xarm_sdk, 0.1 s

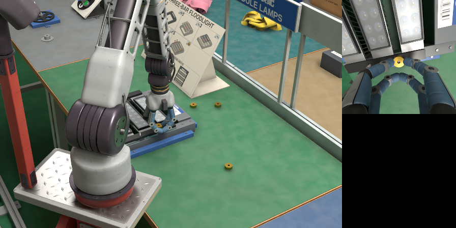R 672 30 75, 0 0 -100, 69 -72 0, 17, tips 18 -16 146, 18 16 146, -18 5 142, -18 -5 142. Base. Camera -666 -590 1128, 76 33 -56, 40 -92 0
arm.set_servo_cartesian([671.5, 29.5, 74.8, -180.0, 0.1, 43.8])
arm.set_gripper_position(114)
arm.move_thumb(17.7, -16.5, 146.2)
arm.move_index(18.4, 16.4, 146.2)
arm.move_middle(-18.4, 4.9, 142.3)
arm.move_ring(-18.4, -4.5, 142.0)
base.move(0.0, 0.0, 0.0)

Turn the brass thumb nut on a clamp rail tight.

arm.set_servo_cartesian([669.0, 32.8, 74.8, -180.0, 0.1, 31.3])
arm.set_gripper_position(14)
arm.move_thumb(18.4, 16.2, 128.3)
arm.move_index(18.4, -27.6, 118.2)
arm.move_middle(-18.4, -25.8, 121.4)
arm.move_ring(-18.4, 25.4, 121.1)
